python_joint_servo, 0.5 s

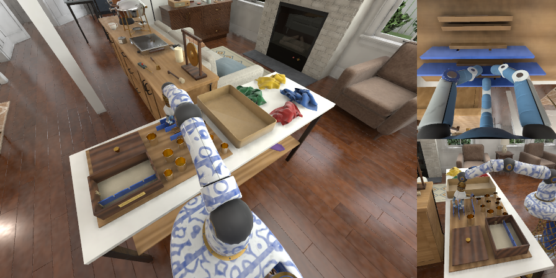R joints 11 69 1 42 1 57 -69, 745 -116 52, 21 -1 -98, 52 85 11, 20, tips 0 -17 147, 16 9 147, -16 9 147. Torso joints 537. Base. Camera 4 109 756, 53 -35 -77, -55 -83 0
arm.servo_j([0.186, 1.213, 0.021, 0.728, 0.015, 0.994, -1.202])
arm.gripper.move(0.020)
arm.move_thumb(0.000, -0.017, 0.147)
arm.move_index(0.016, 0.009, 0.147)
arm.move_middle(-0.016, 0.009, 0.147)
torso.move(0.537)
base.move(0.000, 0.000, 0.000)

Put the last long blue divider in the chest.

arm.servo_j([0.189, 1.225, 0.024, 0.729, 0.016, 0.979, -1.205])
arm.gripper.move(0.000)
arm.move_thumb(0.000, -0.008, 0.147)
arm.move_index(0.006, 0.003, 0.147)
arm.move_middle(-0.007, 0.005, 0.147)
